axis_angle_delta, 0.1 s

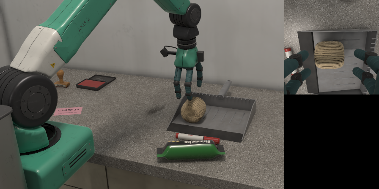R 617 -179 115, 7 0 -100, 100 0 7, 78, tips 19 -47 146, 18 47 147, -18 47 147, -18 -47 147. Camera -531 -587 637, 82 41 -40, 42 -90 -7

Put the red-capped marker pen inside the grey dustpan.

position: -0.1 0.0 0.3; rotation: 0.33 0.94 -0.04 0.1; gripper: 7.9; thumb: 0.0 0.0 0.0; index: 0.0 0.1 0.0; middle: 0.0 0.0 0.0; ring: 0.0 0.0 0.0
